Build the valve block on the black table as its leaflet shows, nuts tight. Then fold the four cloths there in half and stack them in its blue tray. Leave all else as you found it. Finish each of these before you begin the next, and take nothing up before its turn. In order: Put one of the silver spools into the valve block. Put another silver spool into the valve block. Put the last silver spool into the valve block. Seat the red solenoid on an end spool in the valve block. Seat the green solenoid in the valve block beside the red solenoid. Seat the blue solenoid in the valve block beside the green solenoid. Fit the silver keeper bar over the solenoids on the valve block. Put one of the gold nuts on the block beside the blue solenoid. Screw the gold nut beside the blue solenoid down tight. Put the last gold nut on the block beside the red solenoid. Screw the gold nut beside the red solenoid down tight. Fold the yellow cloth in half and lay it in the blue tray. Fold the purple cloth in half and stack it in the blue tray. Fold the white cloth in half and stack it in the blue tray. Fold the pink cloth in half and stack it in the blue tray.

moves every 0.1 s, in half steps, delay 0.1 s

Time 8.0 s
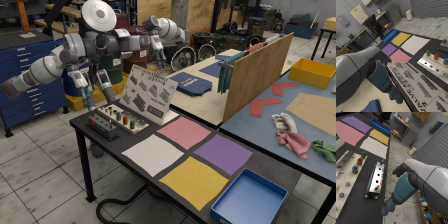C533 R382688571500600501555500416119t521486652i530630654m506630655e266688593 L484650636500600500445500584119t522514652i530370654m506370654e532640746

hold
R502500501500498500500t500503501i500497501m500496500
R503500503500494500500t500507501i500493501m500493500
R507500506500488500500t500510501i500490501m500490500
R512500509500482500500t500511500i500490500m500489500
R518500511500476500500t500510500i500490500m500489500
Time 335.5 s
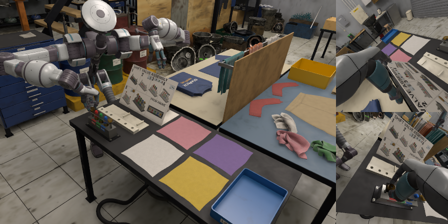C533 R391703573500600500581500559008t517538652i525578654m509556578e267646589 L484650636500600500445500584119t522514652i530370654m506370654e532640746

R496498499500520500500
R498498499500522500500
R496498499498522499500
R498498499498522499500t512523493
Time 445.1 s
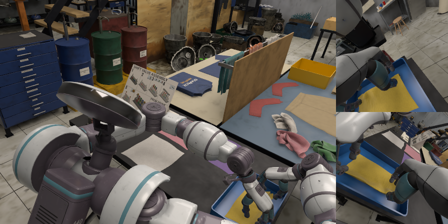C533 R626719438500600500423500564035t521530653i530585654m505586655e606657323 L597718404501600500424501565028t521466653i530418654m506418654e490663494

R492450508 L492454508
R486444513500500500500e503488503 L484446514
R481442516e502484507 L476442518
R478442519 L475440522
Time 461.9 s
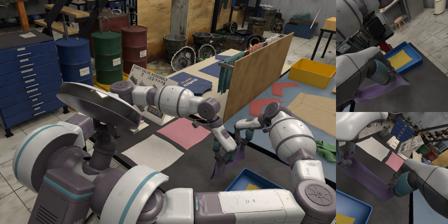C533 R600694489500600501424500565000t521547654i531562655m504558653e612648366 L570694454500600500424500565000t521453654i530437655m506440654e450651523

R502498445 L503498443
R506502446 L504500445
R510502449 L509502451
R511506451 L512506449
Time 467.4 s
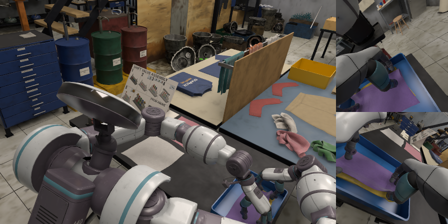C533 R625726443500600500424500565036t521530653i530586654m506586654e608658327 L598725406500600499424500565033t522469653i530415654m506416654e489670495

R507496496 L505496495
R507494496 L505494495
R507494496 L507494496
R506492493 L508492494
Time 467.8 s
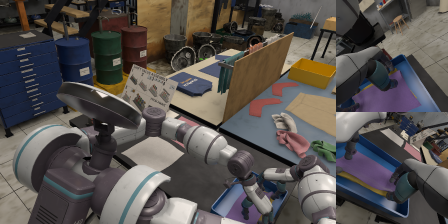C533 R627725442500600500424500565035t521530653i530586654m506585654e608658327 L599724405500600499424500565033t522469653i530416654m506416654e490669493

R508490492 L508490492m500499501
R511486490 L511486490
R513480489 L513482489
R513476489 L513478489e514480487
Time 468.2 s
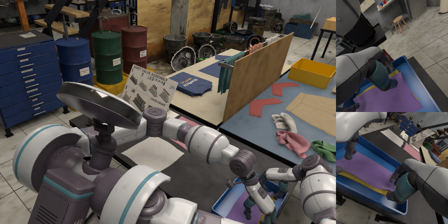C533 R628723441500600500424500565035t521530653i530586654m506585654e607658326 L601722404500600499424501565032t522469653i530416654m506417654e491668492

R511472490 L511474490m500499500
R505468495 L507470496
R499462502 L498464501
R492456508e503488505 L489456511
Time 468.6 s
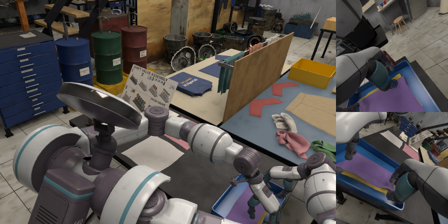C533 R630718439500600500424499565035t521530653i530586654m506585654e607658325 L603717402500600499424500565033t522469653i530416654m506415655e493665490

R482446514e504482507 L478446519
R476440520e503486511 L472440526e478460527
R473440522e503490513 L468440527e476436529
R474446520 L470444527e474430526
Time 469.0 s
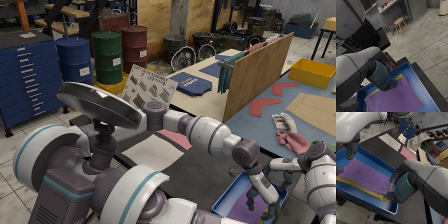C533 R628707441500600500424500565035t521530653i530586654m506585654e607655326 L599707405500600499424501565033t522469653i530416654m506415655e490659494

R481456518 L476456520
R487472511 L482470514
R494486507 L490488508
L499496504
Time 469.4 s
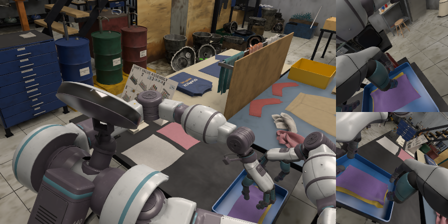C533 R623698445500600500424500565035t521530653i530586654m506585654e608653328 L594698409500600499424501565033t522469653i530416654m506415655e486650498

R500500500500498500500
hold
hold
R495500503t500496500i500504500m500504500 L495500503t500504500i500496500m500496500
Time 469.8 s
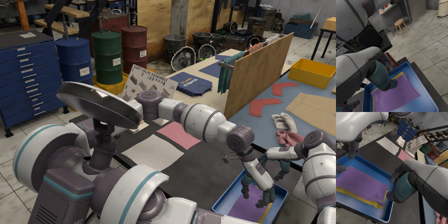C533 R623698445500600500423500564035t521530653i530586654m506585654e608653328 L594697410500600499424500565033t522469653i530416654m506415655e485649499

R492500506t500492500i500507500m500508500 L492500506t500507500i500492500m500493500
R484500512500502500500t500490500i500510500m500511500 L484500512t500510500i500490500m500490500
R477502517t500489500i500511500m500511500 L477500515t500511500i500489500m500489500
R470502521 L470500521t500509500i500491500m500491500
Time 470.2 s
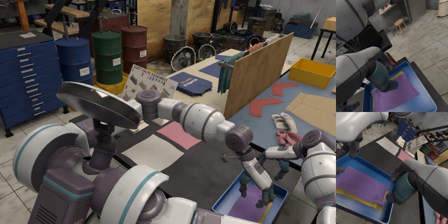C533 R622697446500600500424500565049t521523653i530593654m506593654e608653329 L592697411500600499424500565046t522475653i530408654m506408655e484650500

R464502526 L464500527t500506500e470494527
R456502532 L456502532502502501500
R451502535 L449502536
R446502539 L444502539
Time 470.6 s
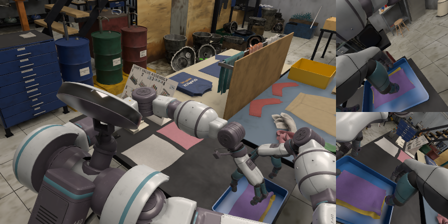C533 R615698451500600500424500565063t521516653i530600654m506600654e609653331 L585697416500600500424500565064t521484653i530400654m506400655e477649506

R441502542 L441502542e443502541
R436502545 L436504547e437502543
R434502546500502500500e503490534 L431504548e430504545
R431504550e507490537 L429504549e426510544
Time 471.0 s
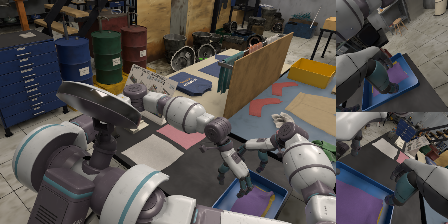C533 R603698460500600500424500565064t521516653i530600654m506600654e610653336 L573698424501600500424500566064t521484653i530400654m506399655e466650515

R430502554e507490541 L428502551e423506541
R426504552e503496549 L425504554499502502500e419508540
R425504554e505494549 L423504554e415508537
R425504554e504494553 L423504556e412508534
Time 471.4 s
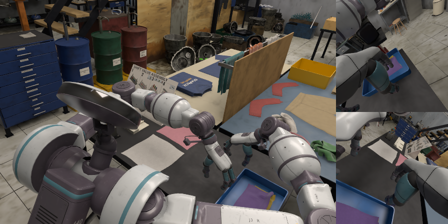C533 R589699470500600499425501566064t521516653i530600654m506600654e612651345 L559699435501600500425500566064t521484653i530400654m506399655e450651523

R423504554e504492555 L423504556e411508530
R423506554502502501500e501494558 L423504556e410512527
R423506554e502494561 L423506554e409510523
R426506552e500494562 L426506552e410510519
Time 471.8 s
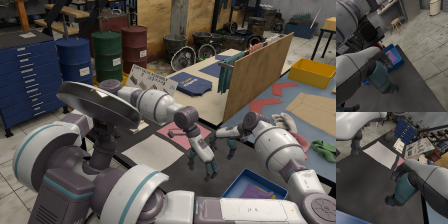C533 R573700481500600499425501566064t521516653i530600654m506600654e612649357 L543699446501600500425501566064t521484653i530400654m506399655e431653530

R428504551e497492564 L426506552e411508513
R431506550e495492563 L429506549e414512510
R434506546e494492562 L433506548499502502500e417510507
R439508544e493492558 L436506545
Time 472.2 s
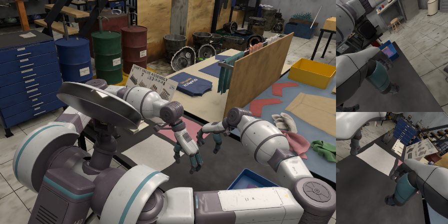C533 R559701492500600500425500566064t521516653i530600654m506600654e612648370 L528701457501600500425500566064t521484653i530400654m506399655e412656533

R441506542 L439506544
R441508542 L441508542
R442514540 L441514542
R440516544e488498559 L439514544
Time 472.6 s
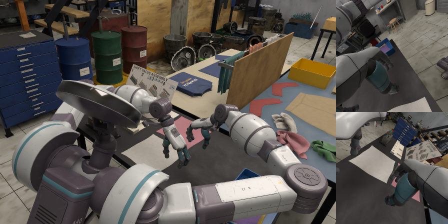C533 R546703501500600500425500566064t521516653i530600654m506600654e610647383 L516702466500600500426500567064t521484653i530400654m506399655e396658534

R438518545e484492566 L436518547e420514491
R434522546e481496570 L433524548e417512486
R433520548e477498570 L433522548e416506481
R434530546e477506568 L432530544
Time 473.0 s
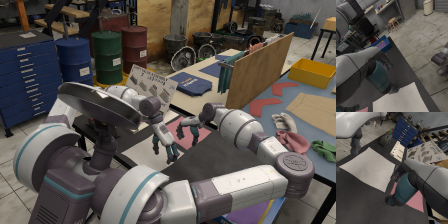C533 R534706510500600500425500566064t521516653i530600654m506600654e607646396 L503705476501600500426500567064t521484653i530400654m506399655e379661532

R439530544e477506564 L439528544
R461518529 L461518529
R485506510 L484508512
hold
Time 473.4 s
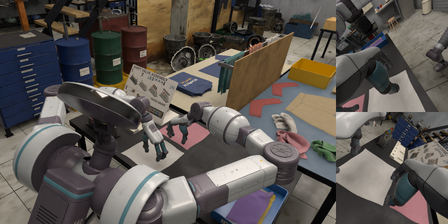C533 R522711519500600500425501566064t521516653i530600654m506600654e603646409 L491711484500600500426501567064t521484653i530400654m506399655e364664528

R503500497
L501498498502500501500
hold
L500500500
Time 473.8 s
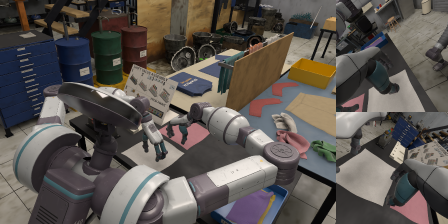C533 R522712519500600500425500566064t521516653i530600654m506600654e603647408 L491711484500600500426500567064t521484653i530400654m506399655e364664528

hold
hold
R502498501 L502500501
hold
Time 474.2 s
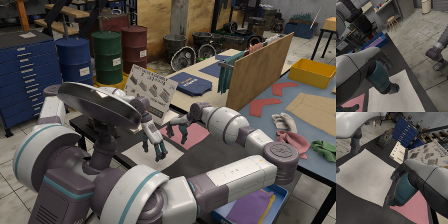C533 R522712519500600500425500566064t521516653i530600654m506600654e603647408 L491711484500600501426500567064t521484653i530400654m506399655e364664528

hold
hold
R495504503 L495504505
R485508508 L487508509
R475516516 L474516518
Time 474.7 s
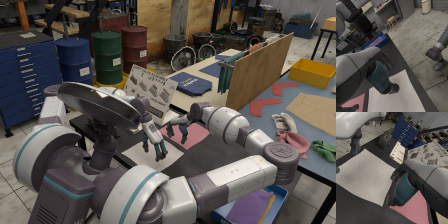C533 R522712519500600500425500566064t521516653i530600654m506600654e603647409 L491711484500600501426500567064t521484653i530400654m506399655e364664528

R465520522 L465520524
R460526526e481504540 L459526528
R455530527e478500544 L457528530
R457532528e478506542 L459530530
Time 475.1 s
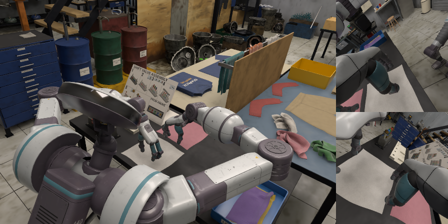C533 R516715523500600500425500566064t521516653i530600654m506600654e600648415 L485715488500600500426500567064t521484653i530400654m506399655e356666525

R460532525 L462532527
R470530519 L472530519
R482528512 L480528513
R492526506 L490526506
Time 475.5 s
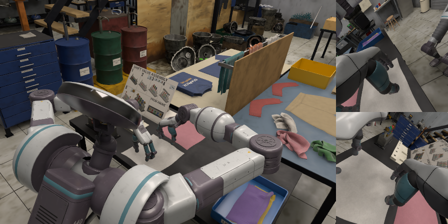C533 R508722528500600500425500566064t521516653i530600654m506600654e596650423 L477721494500600500426500567064t521484653i530400654m506399655e348668521

R498526501 L497526503
R500526500 L500526500
R500524500e499506502 L500524500
R500518500 L500518500e502500501
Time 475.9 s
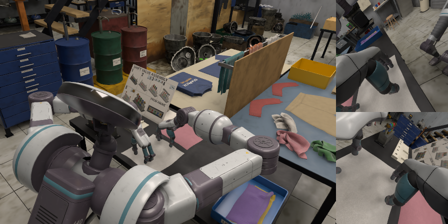C533 R507727529500600500425500566064t521516653i530600654m506600654e595653425 L476726495500600500426500567064t521484653i530400654m506399655e346670520

R500512500 L500512500
L500506500
hold
hold
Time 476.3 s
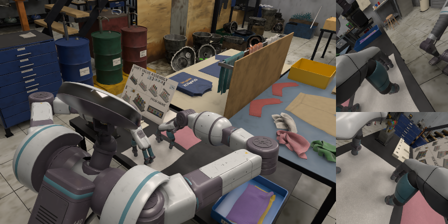C533 R507730529500600500425500566064t521516653i530600654m506600654e595654425 L476729495500600500426500567064t521484653i530400654m506399655e346671520

hold
hold
hold
L500498500
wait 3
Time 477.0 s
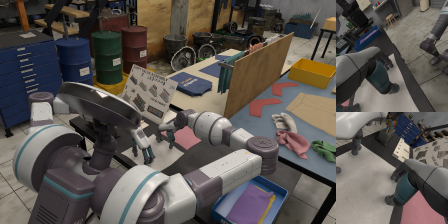C533 R507730529500600500425500566064t521516653i530600654m506600654e595654425 L476729495500600500426500567064t521484653i530400654m506399655e346671520

R500502500 L498504499
R500506500 L498508499
R500508500 L500510500
R500508500 L501508502
R500508500 L500506500
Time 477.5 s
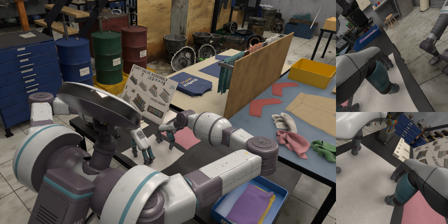C533 R507731529500600500425500566064t521516653i530600654m506600654e595654425 L476731495500600500426500567064t521484653i530400654m506399655e346671520

R500508500 L500506500
R500508500
L500506500
R500508500
Rt501499501i500501501m500501501
hold
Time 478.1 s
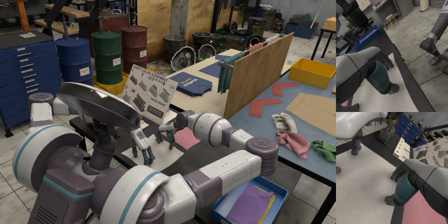C533 R507731529500600501425500566064t521516653i530600655m506600654e595655425 L476731495501600501426500567064t521484653i530400654m506400654e346671520

hold
Rt501499500
Rt501501500i500498500m500498500 Lt500496500i500502500m500501500
Rt500504500i500495500m500495500 Lt500493500i500505500m500505500
Rm500495500
R500508500i500495500m500495500 L499506502i500505500m500505500
Rt501505500i500494500m500495500 Lt500496500i500505500m500505500
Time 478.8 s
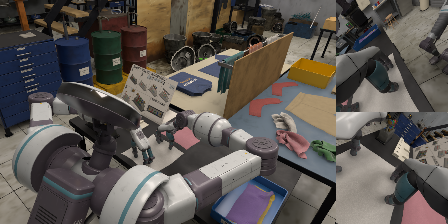C533 R507731529500600501425500566059t521517654i530597655m506596655e595655425 L476731495500600501426500567056t521480653i530403654m506404654e346671520

R500508500i500494500m500495500
Rt500505500i500494500m500495500 Lt500496500i500505500m500505500
Rt500505500i500494500m500495500 Lt500496500i500505500m500505500
Rt500506500i500493500m500495500 Lt500496500
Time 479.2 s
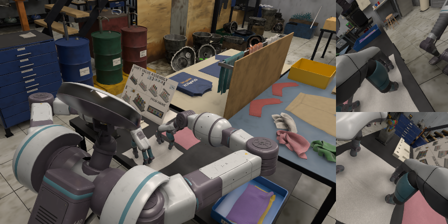C533 R507731529500600500425500566050t521520654i529591655m506590655e595655425 L476731495500600501426500567048t521477653i530408654m506410654e346671520

Ri500493500m500495500 Lt500496500i500505500m500504500
Rt500506500i500493500m500495500 Lt500496500i500505500m500504500
Rt500507500i500493500m500495500 Lt500496500i500505500m500504500
Rt500508500i500493500m500495500 Lt500496500i500505500m500504500
